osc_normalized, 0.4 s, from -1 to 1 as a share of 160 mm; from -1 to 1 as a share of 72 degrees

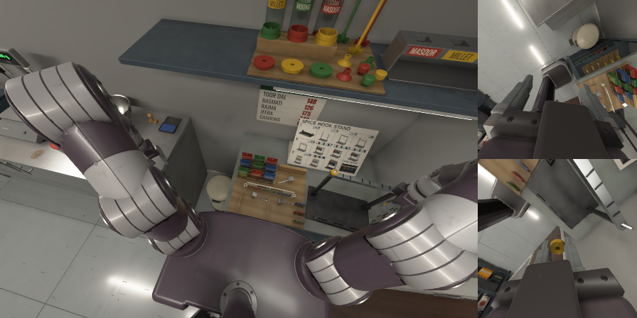R 328 -462 351, -1 0 -100, 78 -63 0, 29. L 253 431 388, 0 0 -100, 76 -65 0, 94. Base. Camera 8 32 982, 52 12 -85, 24 -97 1

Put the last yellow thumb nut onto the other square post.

[0.006, -0.057, -0.024, 0.005, 0.000, 0.000, 1.00, 0.004, -0.056, 0.018, 0.004, 0.000, 0.000, -1.00, 0.017, -0.546, 0.004]
